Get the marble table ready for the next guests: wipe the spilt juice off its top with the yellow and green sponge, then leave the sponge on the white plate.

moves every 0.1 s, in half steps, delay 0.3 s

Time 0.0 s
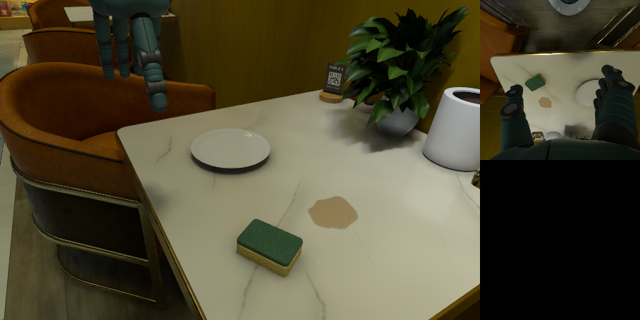C532 R468538358500600500453500588126t500424645i535574647m512574647r488574647l465574647

hold
R505506498500504500500t500503500i500496500m500496500r500496500l500496500
R514514496501512498500t500507500i500493500m500493500r500493500l500493500
R528526493503522497500t500510500i500490500m500490500r500490500l500490500
R542538489504530495500t500510499i500490499m500490499r500490499l500490499
R556552484504536495500t500509499i500496499m500496499r500496499l500496499
R563562482504538495500i500496500m500496500r500496500l500496500
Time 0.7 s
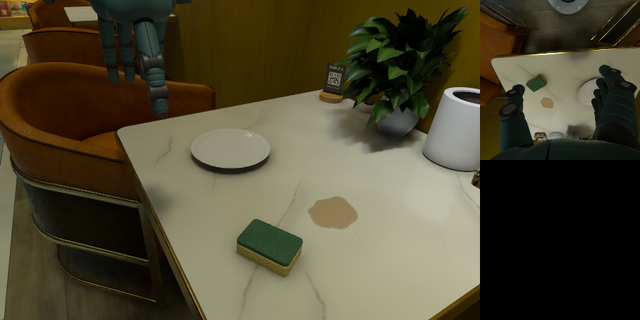C532 R469539358501600500458500591121t500429645i535568647m512568647r488568647l465568647

R568566481506538496500t500499500i500499500m500499500r500499500l500499500
R568566481506538496500t500507502i500494501m500494501r500494501l500494501
R568566481504538495500t500499500i500498500m500498500r500498500l500498500
R568566481504538495500t500503499
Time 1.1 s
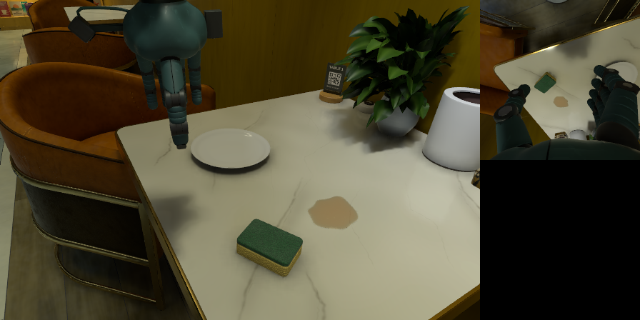C532 R482552354504600503484498599105t500437645i535560647m512560647r488560647l465560647

R568566481504538495500t500506500i500498500m500498500r500498500l500498500
R568568481504538495500t500515501i500494501m500494501r500494501l500494501
R567568483505538493500t500499500i500500499m500500499r500500499l500500499
R565570482505538493500t500497499i500502500m500502500r500502500l500502500
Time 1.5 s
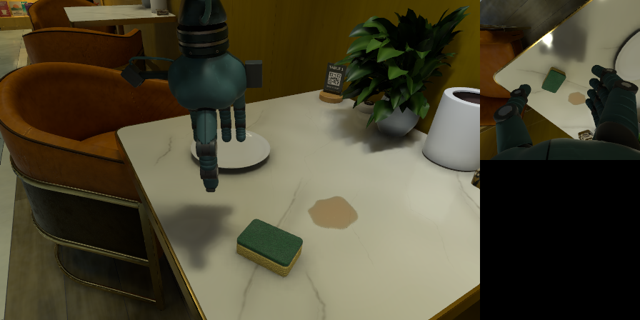C532 R494563351507600504507495600101t500439645i535558647m512558647r488558647l465558647

R559568482504538495500
R551564486504536495500i500502500m500502500r500502500l500502500
R539552490504532495500
R526540492504526495500
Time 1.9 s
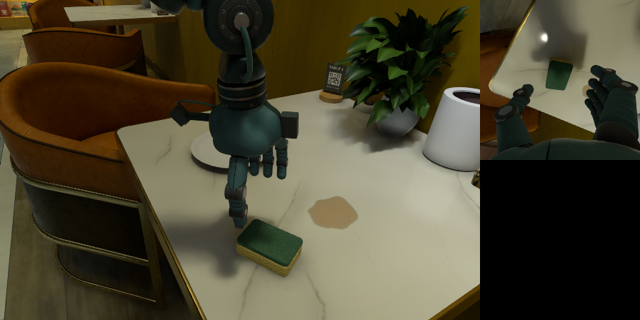C532 R509579346512599504536492593098t500441645i535557647m512557647r488557647l465557647

R514522496501516496500
R505510498501508498500
hold
hold
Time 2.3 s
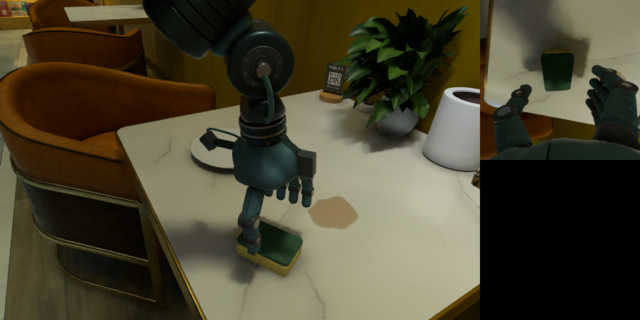C532 R515587345515599504551489585100t500440645i535558647m512558647r488558647l465558647

hold
R497512501t500504500i500498500m500498500r500498500l500498500
R497526501t500507500i500495500m500495500r500495500l500495500
R497542501499498502500t500510500i500492500m500492500r500492500l500492500
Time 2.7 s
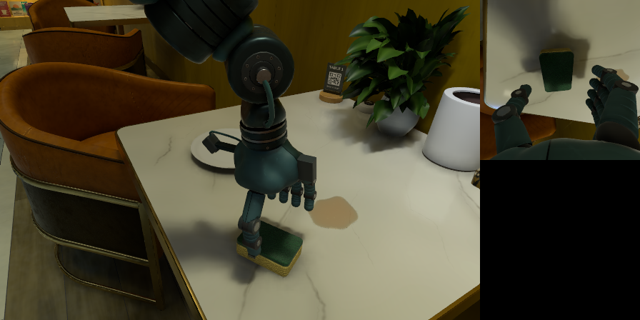C532 R515587345516599504553488584100t500440644i535558647m512558647r488558647l465558647

R497550501t500510500i500489500m500489500r500489500l500489500
R497548501t500508500i500488500m500488500r500488500l500488500
R498538499499500502500t500506500i500488500m500488500r500488500l500488500
R500520500t500506500i500488500m500488500r500488500l500488500
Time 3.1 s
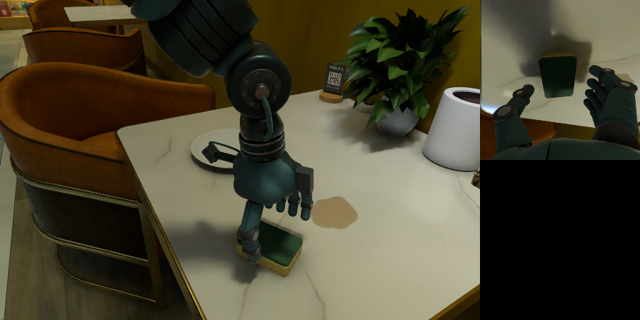C532 R515594345515599504552489584085t500447644i535551647m512551647r488551647l465551647

R500508500t500506500i500488500m500488500r500488500l500488500
Rt500508500i500495500m500495500r500495500l500495500
Rt500509500i500495500m500495500r500495500l500495500
Rt500510500
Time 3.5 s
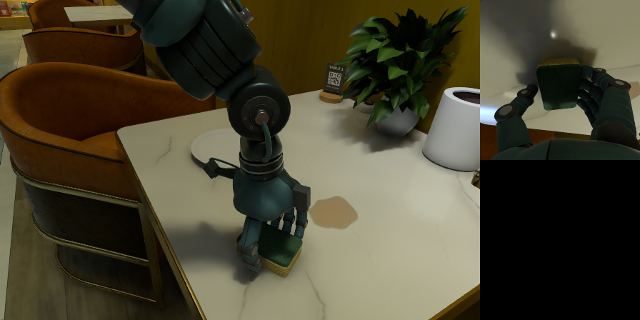C532 R514600345514599503553490584068t500452645i535538647m512538647r488538647l465538647

Rt500500499i500499500m500499500r500499500l500499500
Rt500505499i500497499m500497499r500497499l500497499
Rt500510498i500494499m500494499r500494499l500495499
Rt500514498i500493499m500493499r500493499l500493499
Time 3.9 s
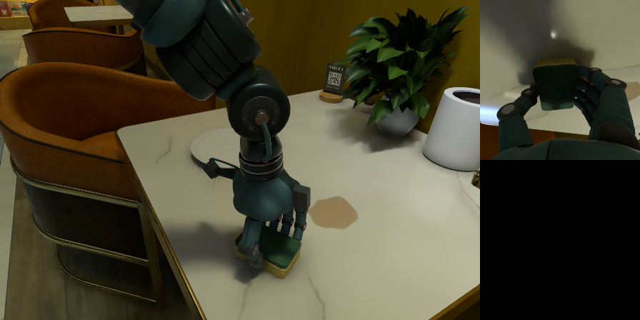C532 R514600345514599503553490584057t500458645i535533647m512533647r488533647l465533647

Rt500514498
Rt500513498i500494499m500494499r500494499l500494499
Rt500512498i500494499m500493499r500494499l500494499
Rt500510499
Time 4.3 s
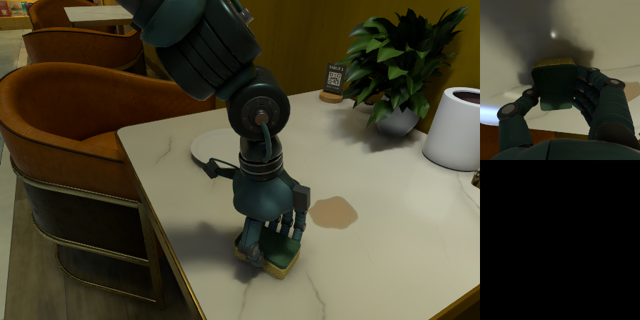C532 R514600345514599503553490584050t500462644i535530646m512530646r488530646l465530646

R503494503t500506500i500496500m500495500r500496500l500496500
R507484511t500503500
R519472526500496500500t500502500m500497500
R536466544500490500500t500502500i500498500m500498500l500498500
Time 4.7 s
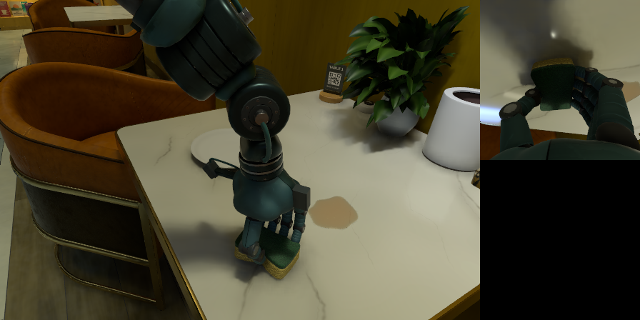C532 R514600345514599503553490584043t500466643i535527646m512527646r488527646l465527646

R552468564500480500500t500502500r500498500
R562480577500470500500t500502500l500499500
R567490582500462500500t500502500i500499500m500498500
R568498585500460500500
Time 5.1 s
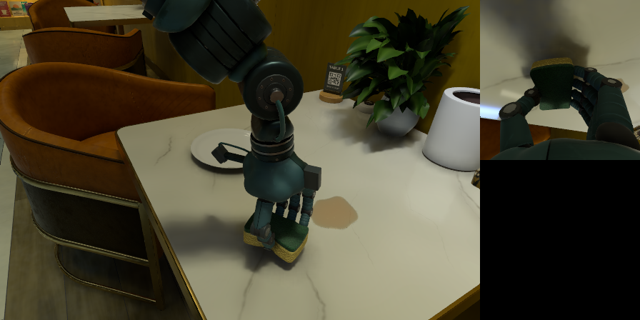C532 R519594351514599504549490587045t500463644i535527646m512527647r488526646l465526646

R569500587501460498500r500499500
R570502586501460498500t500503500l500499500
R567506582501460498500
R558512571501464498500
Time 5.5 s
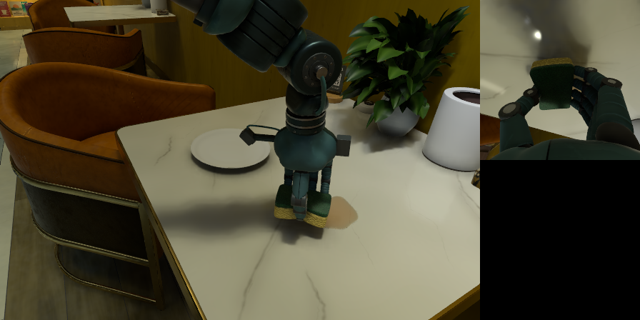C532 R533592368512599507525490596048t500461645i535527647m512527647r488527647l465526646

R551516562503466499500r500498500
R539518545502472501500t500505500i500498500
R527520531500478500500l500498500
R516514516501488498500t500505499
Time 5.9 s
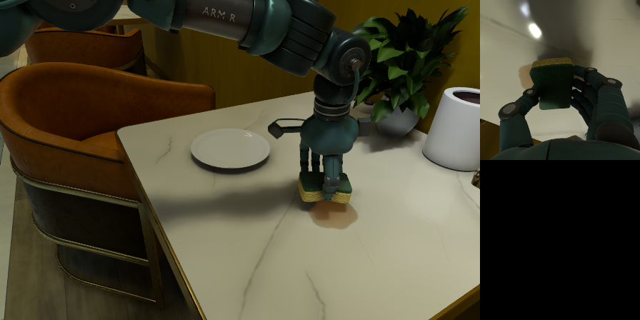C532 R545593383510599510499490599048t500460645i535527647m512527647r488527647l465527647

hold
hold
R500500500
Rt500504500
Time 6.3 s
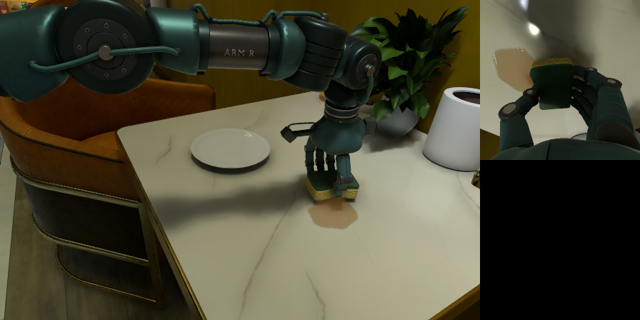C532 R550597389509599512486490599048t500461645i535527647m512527647r488527647l465527647

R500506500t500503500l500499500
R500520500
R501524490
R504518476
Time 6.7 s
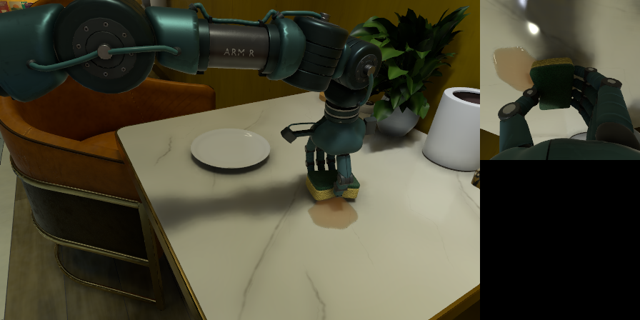C532 R550597389509599512486489598048t500461645i535527647m512527647r488527647l465527647

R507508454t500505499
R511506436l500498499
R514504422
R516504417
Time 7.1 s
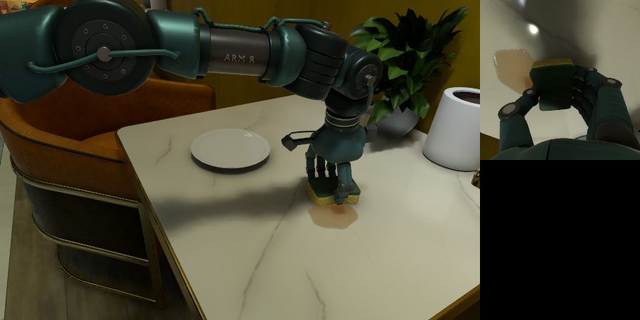C532 R551600386509599512486489598049t500460645i535527647m512527647r488527647l465527647

R511504419l500498500
R507502424t500503500
R490502437
R466504457
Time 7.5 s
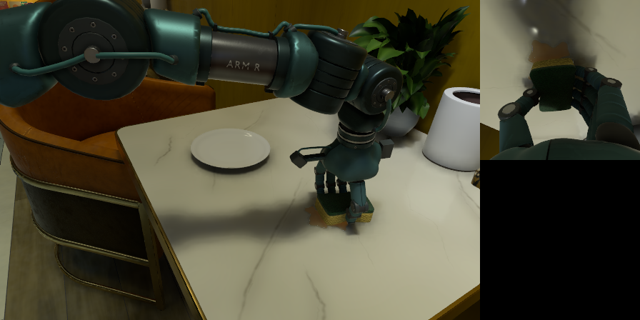C532 R553600371509599512486489598048t500461644i535527647m512527647r488527647l465527647

R451502483
R450502510
R461502539
R474502563
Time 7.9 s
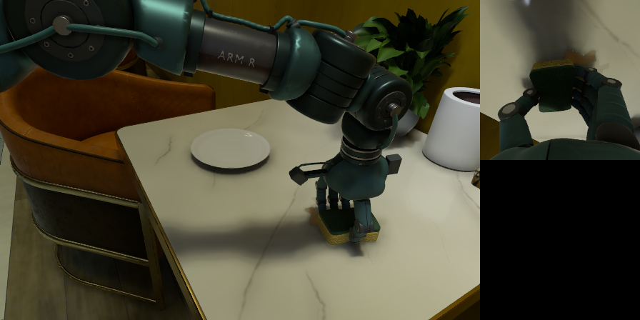C532 R550600361509599512486489598048t500461644i535527647m512527647r488527647l465527647

R483502579
R488502583t500505500
R489502581
R490502577
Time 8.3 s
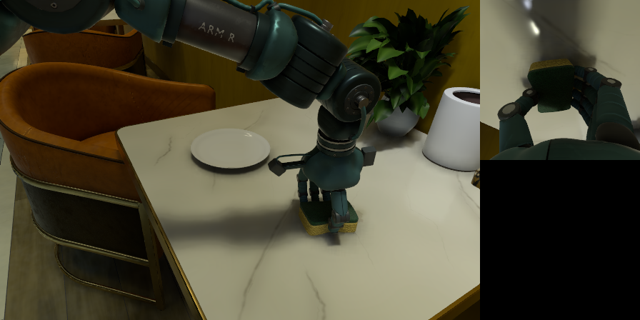C532 R542600371509599512487489599049t500460644i535527647m512527647r488527647l465527647

R490492564
R495474545
R494454530t500506499
R488438528
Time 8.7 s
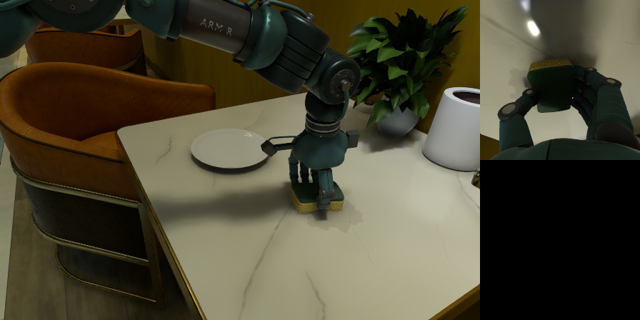C532 R540600385509599512486490599049t500460645i535527647m512527647r488527647l465527647

R471440534
R450456542
R441472543t500504500
R448482535
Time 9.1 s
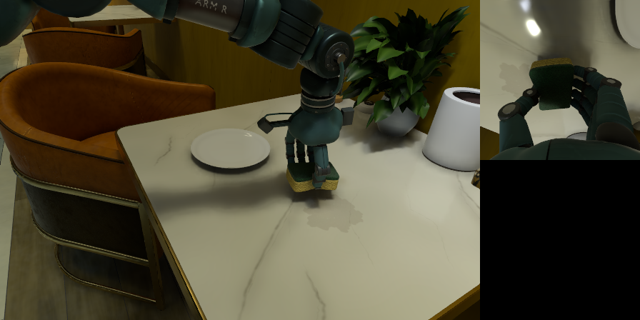C532 R537590392509599512486489599048t500461644i535527647m512527647r488527647l465527647

R465492522
hold
Rt500504500
hold
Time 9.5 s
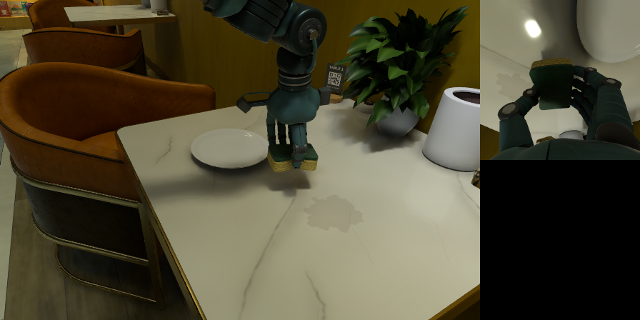C532 R528586398509599512486489599048t500460644i535527647m512527647r488527647l465527647

R500500500
R497500501
R488500511t500505499
R477500524t500506499
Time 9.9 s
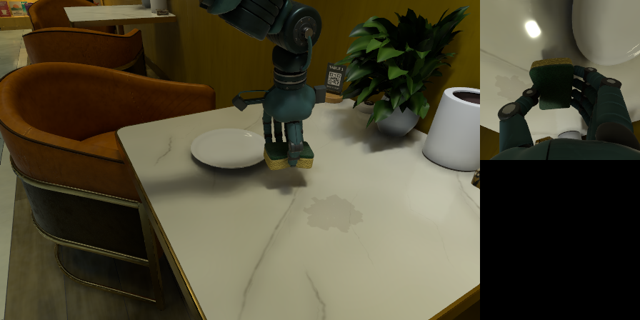C532 R527586399509599512486489599049t500460645i535527647m512527647r488527647l465527647

R457500544
R439500559
R425502571t500505500
R421502576t500504500
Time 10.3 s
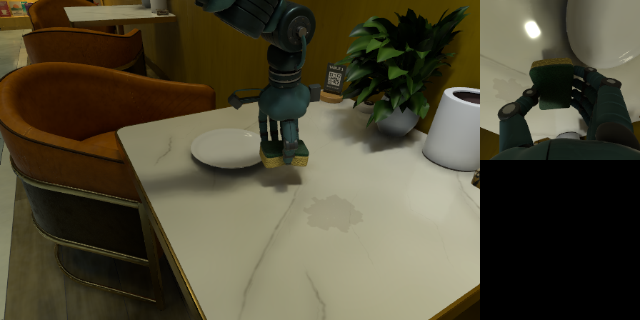C532 R524586402509599512487489599048t500460644i535527647m512527647r488527647l465527647

R418502579
R421504574
R434512564t500504500
R449522550
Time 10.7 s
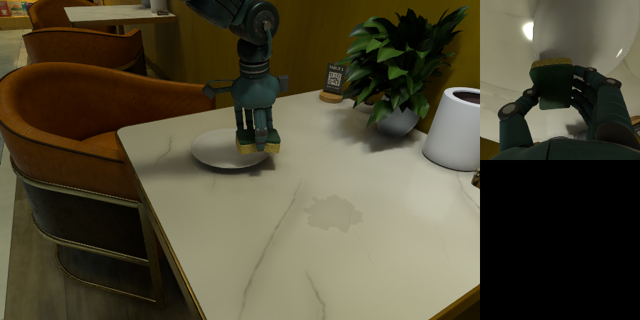C532 R508586418509599512486490599048t500460645i535527647m512527647r488527647l465527647

R469536529
R485548514
R497548503t500506499
R500538500
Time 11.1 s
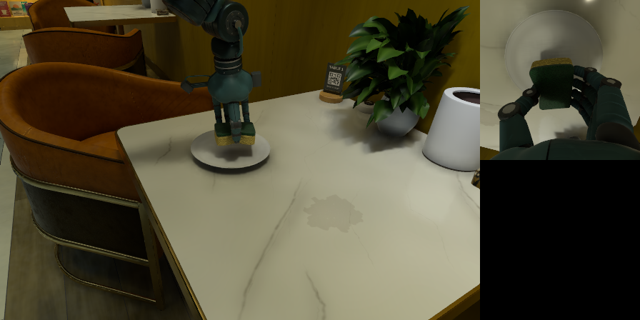C532 R497589428509599512486490599049t500460645i535527647m512527647r488527647l465527647

R501522498
hold
Rt500504500
R500502500
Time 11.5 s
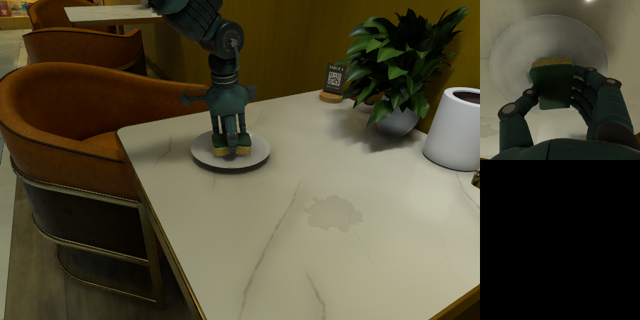C532 R496598429509599512486489599048t500460644i535527647m512527647r488527647l465527647

hold
Rt500502500i500502500m500501500r500501500l500501500
R500500500t500493501i500513501m500513501r500513501l500513501
R500498500t500483501i500525501m500524501r500524501l500525501
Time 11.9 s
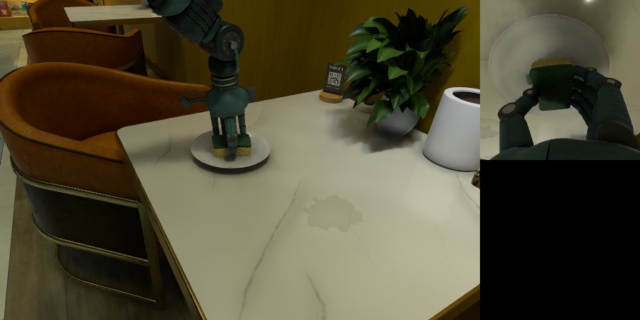C532 R496598429509599512486489599048t500460645i535527647m512527647r488527647l465527647

Rt500481500i500525500m500525500r500528499l500525500
R500496500t500484499i500520498m500521498l500521498
Ri500511498l500511498
R500490500t500495499m500506499
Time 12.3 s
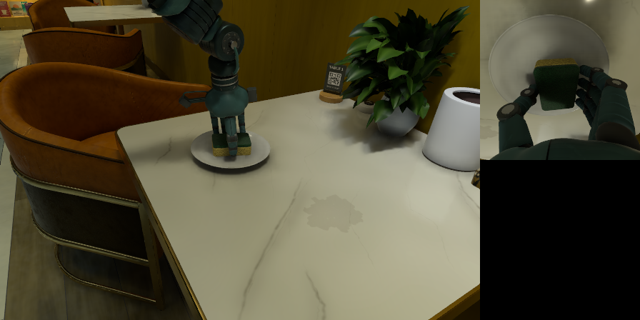C532 R496598429509599512486489599079t500449646i535547648m512547648r488547648l465547648

R500480500m500502500
R500460500
R500440500
R494424494
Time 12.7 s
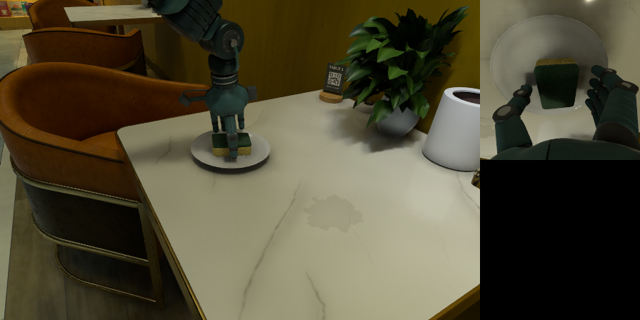C532 R496596429509599512486489599098t500441645i535558646m512558647r488558647l465557646

R483414488
R473414480
R468424476
R470442477
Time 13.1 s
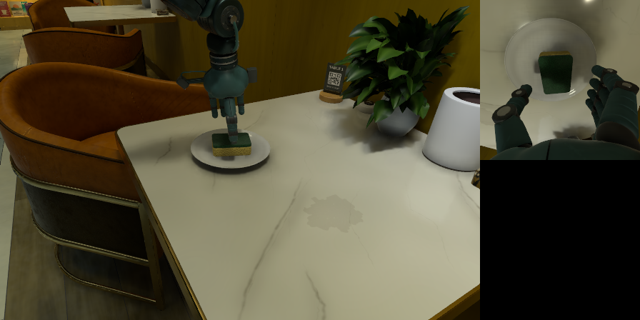C532 R495582428509599512486489598099t500441645i535558646m512558647r488558647l465558646

R476458483
R484476490
R493490495
hold
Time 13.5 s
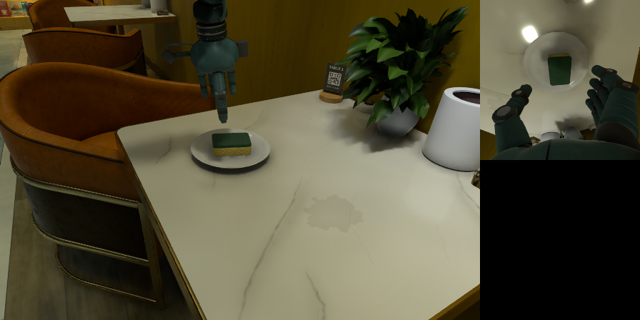C532 R490570424509599512486489598099t500440645i535558646m512558647r488558647l465558646

hold
hold
hold
hold
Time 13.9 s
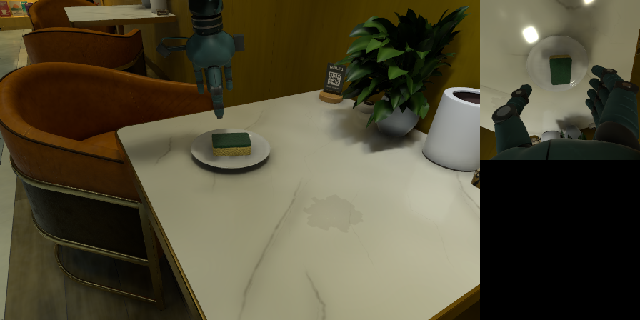C532 R488568423509599512486489599099t500440645i535558646m512558647r488558647l465558646

hold
hold
hold
hold
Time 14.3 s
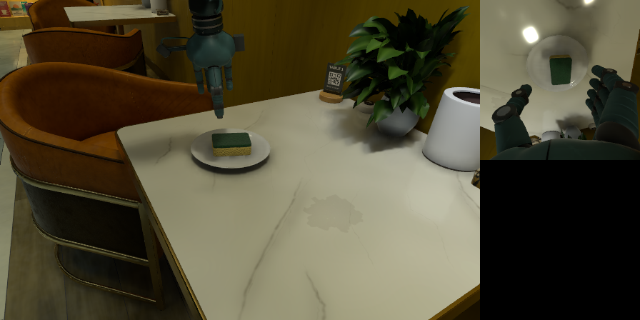C532 R488568423509599512486489599099t500440645i535558646m512558647r488558647l465558646

hold
hold
hold
hold
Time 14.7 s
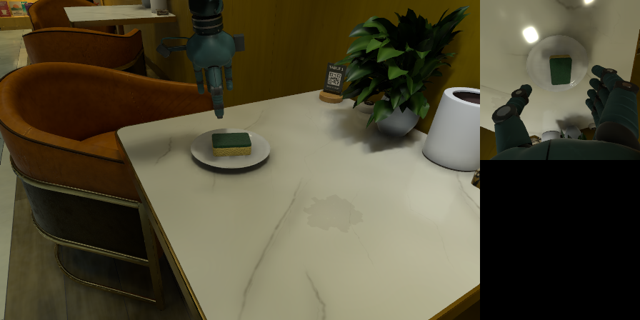C532 R488568423509599512486489599099t500440645i535558646m512558647r488558647l465558646

hold
hold
hold
hold
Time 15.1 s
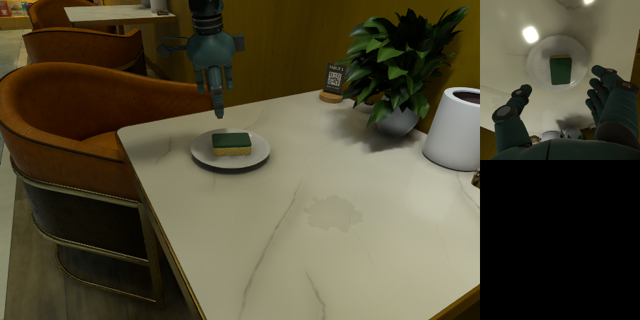C532 R488568423509599512486489599099t500440645i535558646m512558647r488558647l465558646

done
